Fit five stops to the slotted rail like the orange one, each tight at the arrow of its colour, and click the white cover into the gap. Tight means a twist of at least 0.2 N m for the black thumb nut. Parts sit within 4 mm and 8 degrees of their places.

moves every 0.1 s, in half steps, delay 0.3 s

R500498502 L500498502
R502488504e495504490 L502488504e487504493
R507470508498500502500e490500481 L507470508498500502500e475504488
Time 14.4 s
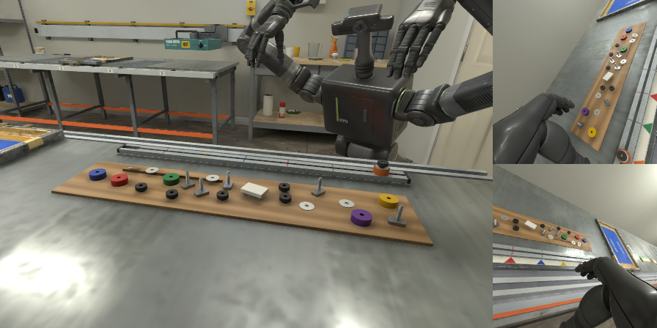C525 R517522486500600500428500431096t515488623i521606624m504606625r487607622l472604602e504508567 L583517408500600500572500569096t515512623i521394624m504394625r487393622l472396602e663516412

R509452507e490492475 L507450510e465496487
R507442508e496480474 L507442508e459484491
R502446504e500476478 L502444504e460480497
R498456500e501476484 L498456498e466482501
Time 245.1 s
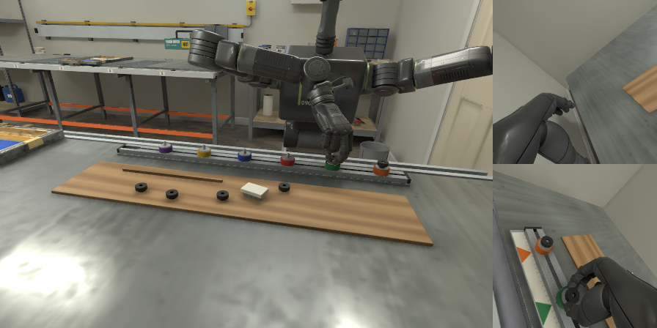C525 R558574421500600501523500403019t514529624i524563625m506564625r490540563l479539557e475511461 L640501396499600500520500598096t515512623i521394624m504394625r487393622l472396602e682510459

R498496502500610500500r500500497l500500498e600488474
R498498502500608502500l500500498
R498498502500608502500r500501497l500501498e591516479
R500498502502608500500e575534480
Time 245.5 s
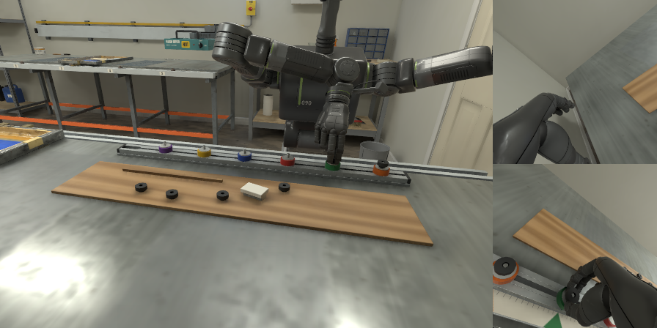C525 R558574421501600500449501414019t514529624i524562626m506564625r491540560l479540554e494508455 L640502396500600500520500598096t515512623i521394624m504394625r487393622l472396602e682510459

R498498502502608500500
R498498504502608500500t504515496r499501499l500501499e566514493
R498498504500606500500e560492501
R500496502500608500500e551488506
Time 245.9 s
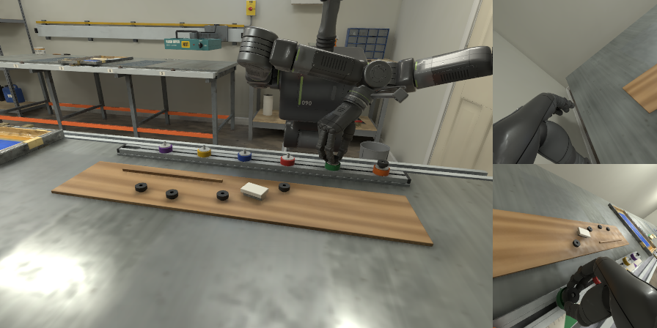C525 R558573421501600500404501473019t514529624i524562626m506564625r491541557l479540552e509513451 L640501396500600500520500598096t515512623i521394624m504394625r487393622l472396602e682509459

R500498502500608500500r500501499l500501499e540496505
R498498502500580500500
R498498502500540500500
hold
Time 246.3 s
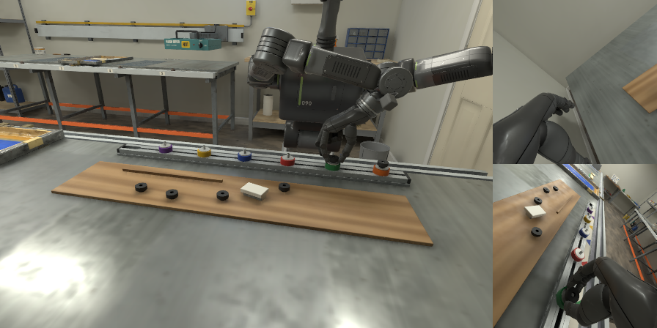C525 R558574421500600500412500547019t515529624i524563626m506564625r490542557l478542552e519511452 L640501396499600500520500598096t515512623i521394624m504394625r487393622l472396602e682509459

Rt503510497i499493498m500496498
hold
hold
Ri498494498m500496499
R498496502500496500500t501505499i499497499m500498499
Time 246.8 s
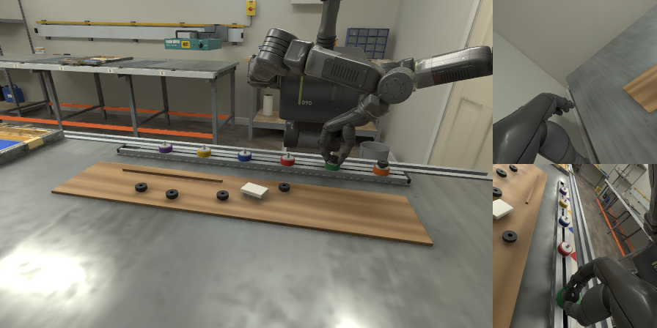C525 R558574421500600500421500562019t515529624i525562626m506564624r490543556l478542551e520512452 L640501396499600500520500598096t515512623i521394624m504394625r487393622l472396602e682509459

R498496502500492500500t500500501i501500500m500501500
R498498504500490500500t500499500i500501500
R498498504500484498500t500499500i500502500m500502500
R498498502500452498500t500498499i499502500m500502500e494500498
R498498502500416500500t500497500i500503500m500504500e478500500
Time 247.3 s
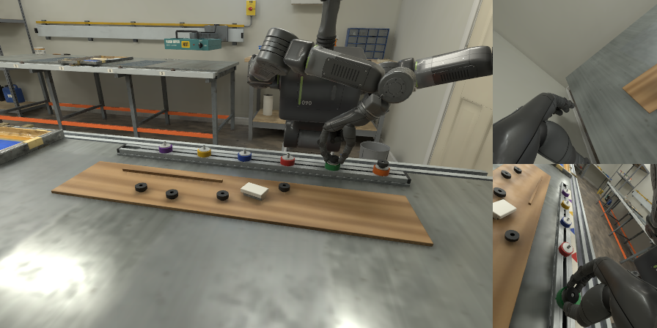C525 R558573421500600500419500559021t515527625i525563626m506564625r490543556l478542551e520512452 L640501396499600500520500598096t515512623i521394624m504394625r487393622l472396602e682509459

R498498502500396500500t500497500i500503500m500502500e466506497
R498498502498390500500i500503500
R498498502498390500500i500503500m500501501r500498503l500500503e450488504
R498496504498390500500r500498506l501498505
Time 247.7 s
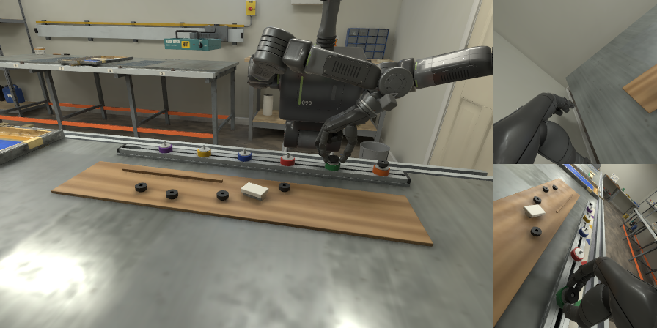C525 R558574421500600500401500512028t515525625i524567626m506568625r490543556l478542551e515511451 L640502396499600500520500598096t515512623i521394624m504394625r487393622l472396602e682509459

R500496502500390500500i499501500r500499505l501497506e437468517
R498496502500390500500r500500503l500499503
R498498504500392500500r500500502l500500502e417494518
R498500504500390500500r500500502l500500502
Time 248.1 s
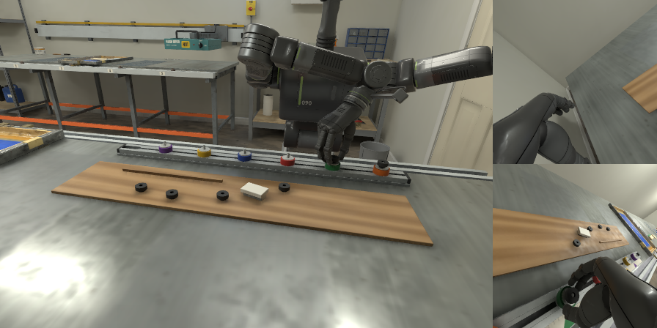C525 R558574421501600500421500438030t515524625i524570626m506569626r490541561l479540556e503507453 L640501396499600500520500598096t515512623i521394624m504394625r487393622l472396602e682509459

R498498500500390500500r500500502
R498494500498390500500r500500502
R496498504500392498500r500500502l500500501
R496498504500396498500
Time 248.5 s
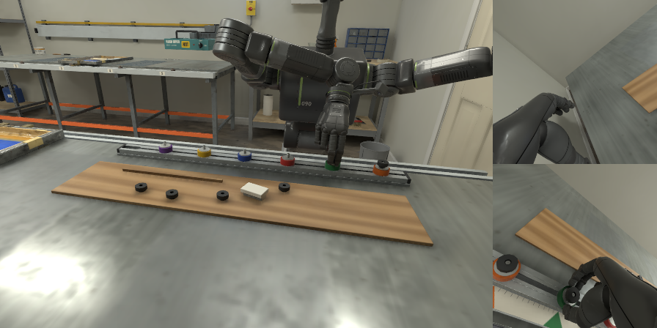C525 R559574421500600500478500403030t515524625i523570626m506569626r490541563l478540558e490507456 L640502396499600500519500598096t515512623i521394624m504394625r487393622l472396602e682510458

R496498500500406498500l501499501e444532524
R498498498500412498500
R500498500500428498500
R498500500500458498500
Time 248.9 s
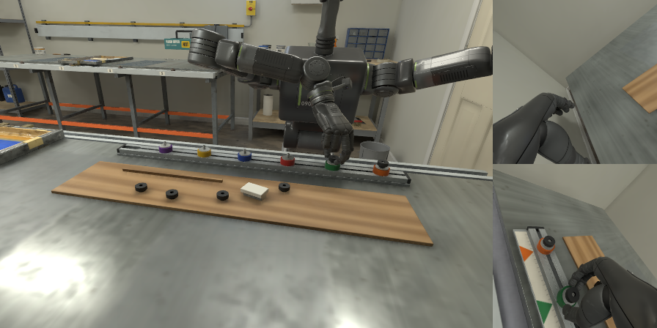C525 R558573421499600500557500418030t515524625i523570626m506569626r490541565l478540559e469513464 L640501396499600500520500598096t515512623i521394624m504394625r487393622l472396602e682510459

R498498500
hold
hold
R498498502502504500500t500502500i500497500m500498500
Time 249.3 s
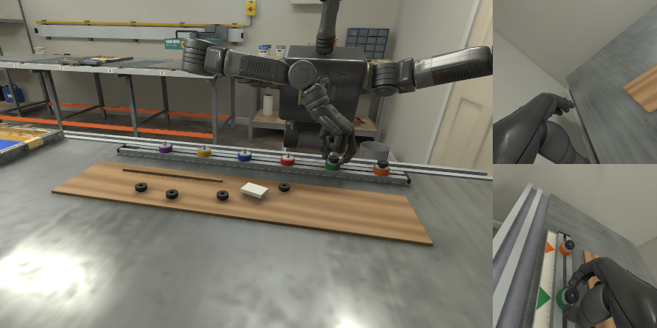C525 R558574421500600499581500441030t515524625i523570626m506569626r490541565l479539560e466518465 L640502396500600500520500598096t515512623i521394624m504394625r487393622l472396602e682510459

R498498502502508500500t500506500i500493500m500494500
R498498502500510500500
R498498502498510500500t500505500i500493500m500494500
R498498502500514500500t500501499i500497499m500499499
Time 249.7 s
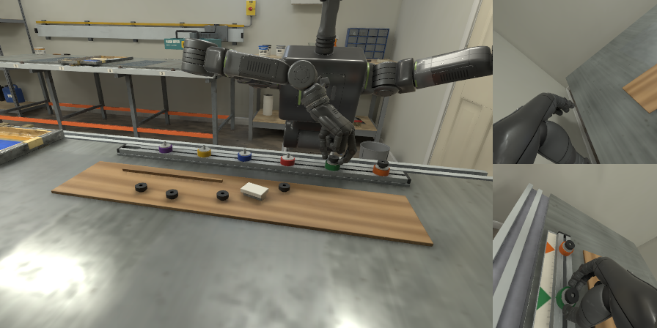C525 R558573421500600500579500439026t515526625i523567626m506567626r490541565l479539560e466517465 L640501396499600500520500598096t515512623i521394624m504394625r487393622l472396602e682510459

R498498502500522500500t500506498i500496498m500497498l500500499
R500500502500546500500t501512497i499495498m499495498r500500497l500500498
R500498502500572500500t502516496i499493498m499493498l501500497
R500498502500590500500r500500497
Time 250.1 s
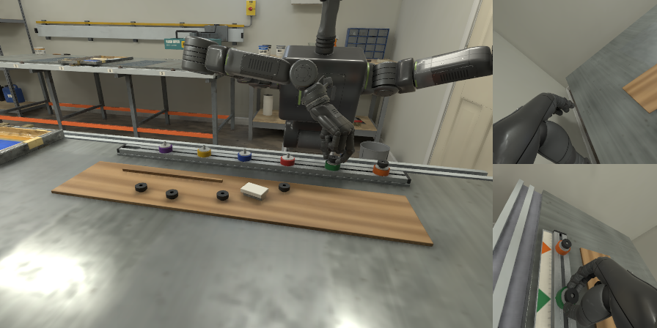C525 R558573421500600500572500431021t515527624i524563626m507564625r490541565l479539560e466516465 L640501396499600500520500598096t515512623i521394624m504394625r487393622l472396602e682510459

R500498502500602500500i499493498m500492497r500500497l501501497
R500498502500606500500
R500498502500608500500r500500497l500500498
R500498502500610500500r500500497l500500498
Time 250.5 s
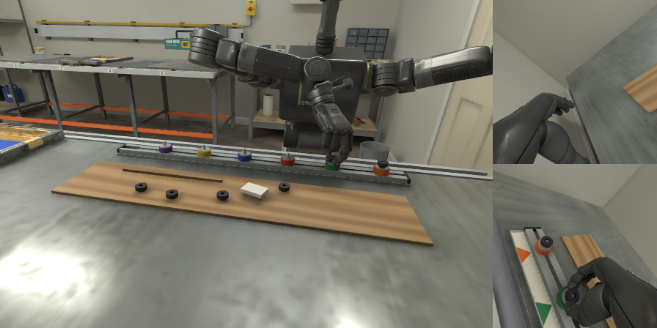C525 R558574421500600500522500403018t514529624i524562625m506564626r490541562l480539556e476510461 L640501396500600500520500598096t515512623i521394624m504394625r487393622l472396602e682510459

R498498502500608502500
R498498504500610502500t503515496r500501497l500501498
R500498504500608500500e585524477
R500498502502608500500
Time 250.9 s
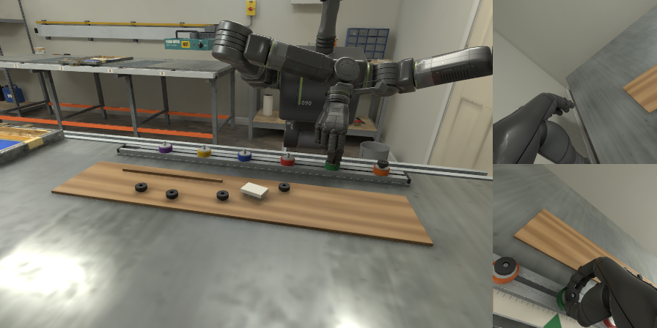C525 R558574421501600500449500414018t514529624i524562625m506564625r490540559l479540553e494508455 L640502396500600500520500598096t515512623i521394624m504394625r487393622l472396602e682510459

R498498502502608500500r499501499l500501499
R498498504502608500500e562516493
R498498504500608500500e560494501
R498498502500608500500e553486506
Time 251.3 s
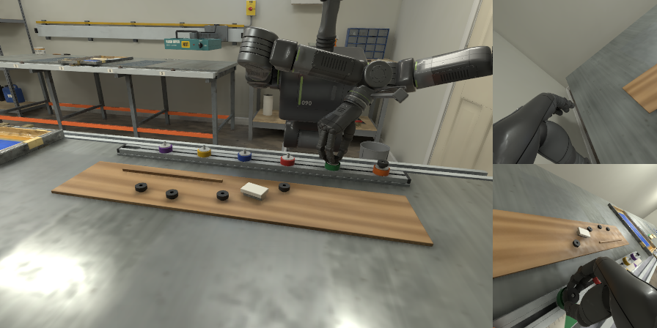C525 R558573420500600500404500473018t514529624i524562625m506564625r490541557l479541552e509512451 L640501396500600500520500598096t515512623i521394624m504394625r487393622l472396602e682509459

R498498502500606500500e542492505
R500498502500580500500
R500498502500540498500
R498498502500510498500
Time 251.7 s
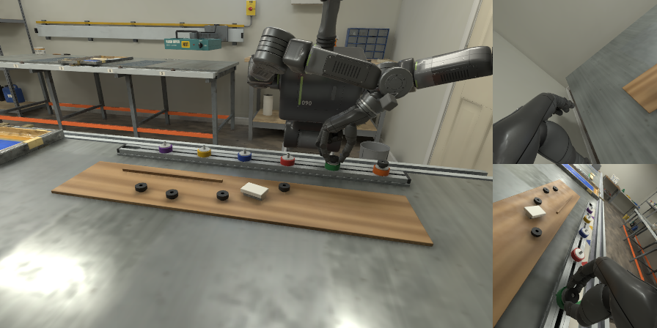C525 R558574421500600500412500547018t515529624i524562625m506564625r490542556l478541552e519511452 L640501396499600500520500598096t515512623i521394624m504394625r487393622l472396602e682509459

hold
Rt504515496r500501499l500501499
Rt503510498i499495499m500495498
R498498502500496500500t501503499i500499499m500498499r500501500l500499500
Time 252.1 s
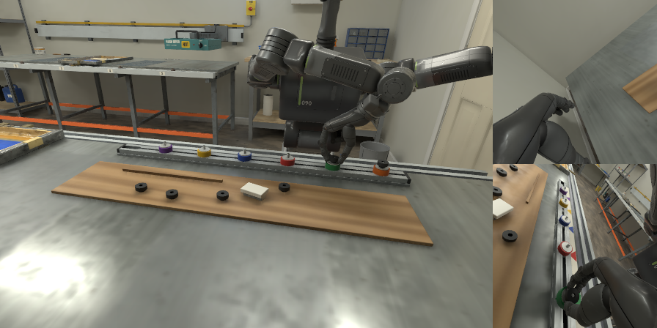C525 R558574421500600500421500562018t515529624i524562625m506564625r490542556l478541551e520512452 L640501396500600500520500598096t515512623i521394624m504394625r487393622l472396602e682509459

R498498502500492500500t499499500i500501500m500501500r500499501l500499501
R498498504500490500500t499499500i500501500m500502500
R498498504500480500500t499499500i500502500m500502500
R498498502500448500500t500498500i500502500m500503500e494502498
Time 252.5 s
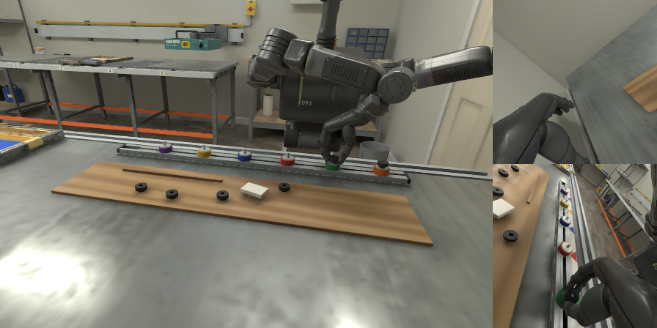C525 R558574421500600500420500560020t515528624i524563625m506564625r490543556l478541551e520512452 L640501396499600500520500598096t515512623i521394624m504394625r487393622l472396602e682509459

R498498502500412500500t500495500i500506500m500504500r500500502l501500501e476504498
R498498504500394500500t500496500r500498503l500500503e463510495
R498496502498392500500t500499500r500499506l500499504
R500498502498392500500r500499504e448490504
